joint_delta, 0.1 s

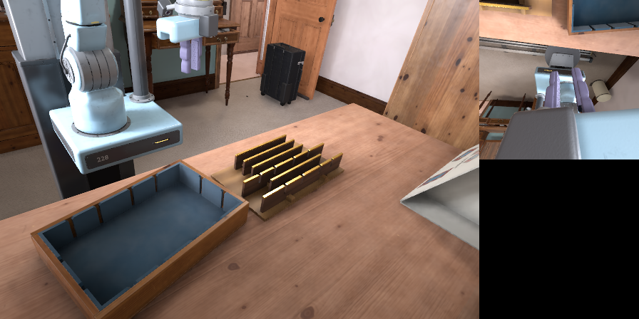R joints -5 5 10 110 -23 77 -26, 433 91 275, 0 0 -100, 32 -95 0, 18. Torso joints 436. Camera 938 -234 460, -60 57 -56, 64 77 9

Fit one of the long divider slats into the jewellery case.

R475564530479498449435500
